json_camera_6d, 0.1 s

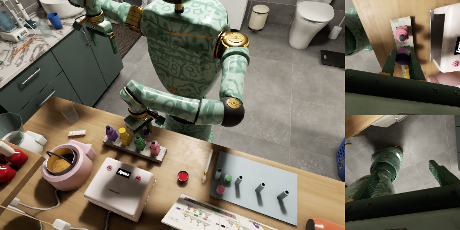R -304 -310 918, 4 61 79, -84 -41 36, 110. L -102 68 776, 5 62 78, -70 58 -41, 27. Base. Camera 805, -4 -61 -79
{"right": {"position": [-0.304, -0.310, 0.918], "rotation": [-0.542, 0.677, -0.498, -0.840, -0.408, 0.358], "gripper": 0.110}, "left": {"position": [-0.102, 0.068, 0.776], "rotation": [0.709, 0.529, -0.466, -0.703, 0.580, -0.411], "gripper": 0.027}, "base": [0.000, 0.000, 0.000]}

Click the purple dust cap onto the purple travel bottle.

{"right": {"position": [-0.304, -0.310, 0.918], "rotation": [-0.541, 0.677, -0.498, -0.840, -0.407, 0.360], "gripper": 0.110}, "left": {"position": [-0.164, 0.052, 0.792], "rotation": [0.710, 0.533, -0.461, -0.703, 0.575, -0.419], "gripper": 0.000}, "base": [0.000, 0.000, 0.000]}
